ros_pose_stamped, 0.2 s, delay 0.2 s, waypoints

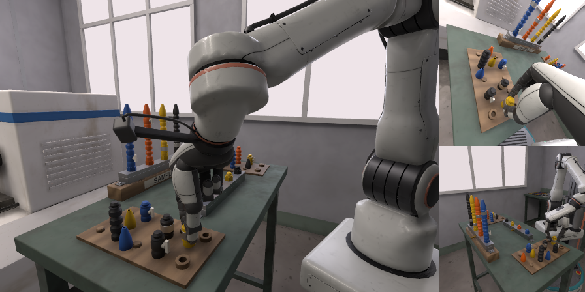R 305 404 875, 0 0 -100, 93 -37 0, 9, tips 21 43 176, 22 86 178, 9 61 96, -14 58 85, -30 57 77. Base. Camera -11 609 1108, 73 -65 -20, -66 -75 1
pose: {position: {x: 0.3047, y: 0.4041, z: 0.8747}, orientation: {x: -0.828, y: -0.561, z: 0.001, w: 0.001}}
gripper: {position: 0.0090}
thumb: {thumb_x: 0.0214, thumb_y: 0.0431, thumb_z: 0.1763}
index: {index_x: 0.0224, index_y: 0.0855, index_z: 0.1778}
middle: {middle_x: 0.0095, middle_y: 0.0612, middle_z: 0.0961}
ring: {ring_x: -0.0137, ring_y: 0.0578, ring_z: 0.0854}
little: {little_x: -0.0298, little_y: 0.0573, little_z: 0.0770}
base: {forward: 0.0000, left: 0.0000, turn_left: 0.000}

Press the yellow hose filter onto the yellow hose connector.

pose: {position: {x: 0.3324, y: 0.3611, z: 0.9325}, orientation: {x: -0.828, y: -0.561, z: 0.001, w: 0.002}}
gripper: {position: 0.0000}
thumb: {thumb_x: 0.0234, thumb_y: 0.0608, thumb_z: 0.1715}
index: {index_x: 0.0253, index_y: 0.0690, index_z: 0.1727}
middle: {middle_x: 0.0095, middle_y: 0.0624, middle_z: 0.0905}
ring: {ring_x: -0.0142, ring_y: 0.0591, ring_z: 0.0800}
little: {little_x: -0.0304, little_y: 0.0587, little_z: 0.0729}
base: {forward: -0.0001, left: -0.0004, turn_left: -0.001}
